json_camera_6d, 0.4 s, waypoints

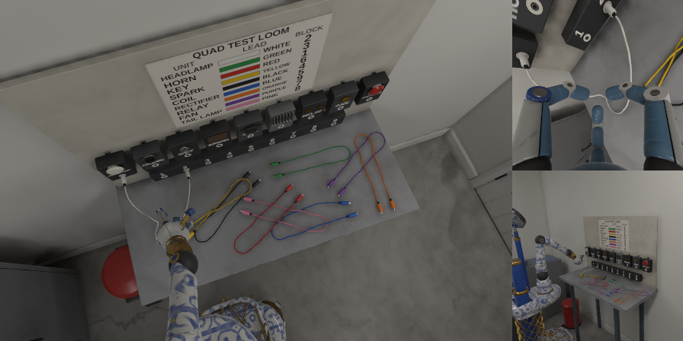R -278 154 1098, -38 -34 86, 39 79 48, 27, tips 0 -21 132, 18 11 133, -18 11 133. Base. Camera 1225, 0 -32 -95
{"arm": {"position": [-0.278, 0.154, 1.098], "rotation": [0.843, -0.513, 0.164, 0.385, 0.787, 0.482], "gripper": 0.027, "thumb": [0.000, -0.021, 0.132], "index": [0.018, 0.011, 0.133], "middle": [-0.018, 0.011, 0.133]}, "base": [0.000, 0.000, 0.000]}

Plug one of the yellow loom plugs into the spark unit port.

{"arm": {"position": [-0.262, 0.162, 1.097], "rotation": [0.583, -0.772, 0.255, 0.587, 0.616, 0.525], "gripper": 0.027, "thumb": [0.000, -0.021, 0.132], "index": [0.018, 0.011, 0.133], "middle": [-0.019, 0.011, 0.132]}, "base": [0.000, 0.000, 0.000]}
